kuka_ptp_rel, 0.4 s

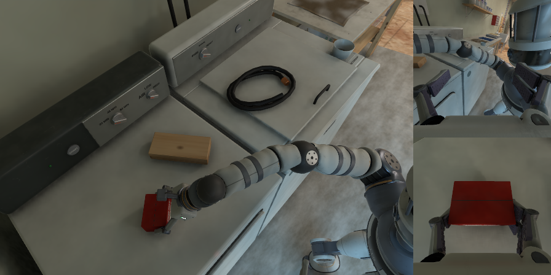R joints 147 2 60 35 107 61 34, 722 -105 944, 67 -1 -74, -3 -100 0, 93. L joints 169 55 66 98 15 -72 117, 321 78 1122, -33 -93 -16, -94 31 14, 120. Torso joints 319. Camera 552 135 1692, 3 -55 -83, -100 2 -6

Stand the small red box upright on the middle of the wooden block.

R: PTP_REL {A1 1.90, A2 1.17, A3 0.89, A4 -0.22, A5 0.68, A6 1.99, A7 -1.87}
R: GRIP(86.0)
L: PTP_REL {A1 0.04, A2 0.02, A3 0.01, A4 0.08, A5 0.00, A6 0.06, A7 0.02}
